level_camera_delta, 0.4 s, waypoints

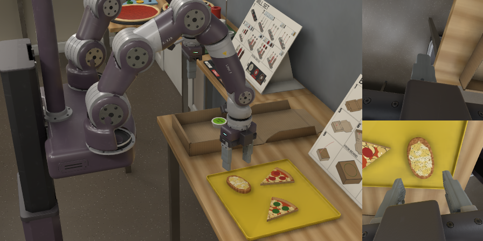R 154 873 1320, -1 100 0, -84 -1 -55, 63. L 32 833 1843, 0 100 0, 29 0 -96, 0. Base. Camera 1896, 0 49 87, 100 1 0

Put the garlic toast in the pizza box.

R509564488500496500500 L500500500500500500501 B500500500
